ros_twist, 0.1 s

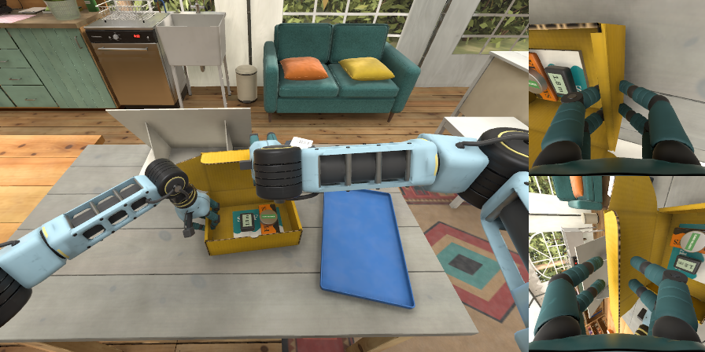R 529 -34 1039, 81 2 -58, -58 -2 -81, 35, tips 19 -26 131, 19 26 131, -19 25 131, -19 -25 131. L 509 123 830, 14 -22 -97, -1 97 -22, 3, tips 19 8 131, 19 -10 131, -19 -11 131, -19 8 130. Base. Head -6 46. Camera 122 5 1394, 70 -8 -71, -10 -99 1

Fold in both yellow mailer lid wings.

right_twist: {linear: {x: -0.152, y: -0.058, z: 0.091}, angular: {x: 0.05, y: 0.16, z: 0.00}}
right_gripper: {position: 0.027}
right_thumb: {thumb_x: 0.000, thumb_y: 0.040, thumb_z: -0.010}
right_index: {index_x: 0.000, index_y: -0.056, index_z: -0.015}
right_middle: {middle_x: 0.000, middle_y: -0.056, middle_z: -0.015}
right_ring: {ring_x: 0.000, ring_y: 0.056, ring_z: -0.015}
left_twist: {linear: {x: 0.000, y: 0.000, z: 0.000}, angular: {x: 0.00, y: 0.00, z: 0.00}}
left_gripper: {position: 0.000}
left_thumb: {thumb_x: -0.002, thumb_y: 0.117, thumb_z: 0.057}
left_index: {index_x: 0.000, index_y: -0.199, index_z: 0.184}
left_middle: {middle_x: 0.000, middle_y: -0.207, middle_z: 0.179}
left_ring: {ring_x: 0.000, ring_y: 0.143, ring_z: 0.088}
cmd_vel: {linear: {x: 0.000, y: 0.000}, angular: {z: 0.00}}
head: {pan: 0.00, tilt: 0.00}
